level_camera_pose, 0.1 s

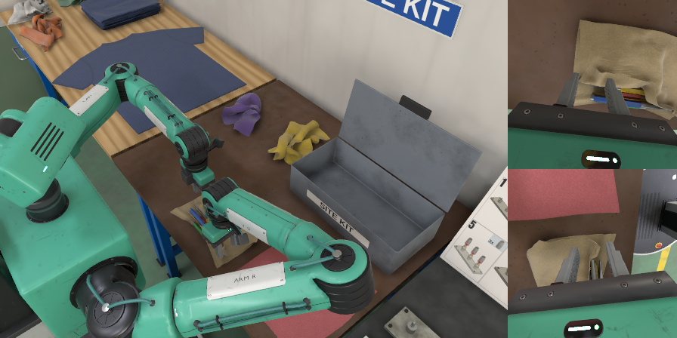R -92 963 648, -1 100 -2, -74 -1 -68, 41. L -176 959 839, 1 100 1, 62 0 -79, 41. Base. Camera 1012, -1 71 70, 100 2 0
R477741412499600498426499432041 L456740460501600501562500421041 B500500500

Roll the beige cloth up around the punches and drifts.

R477743412500600498424499435041 L456742459
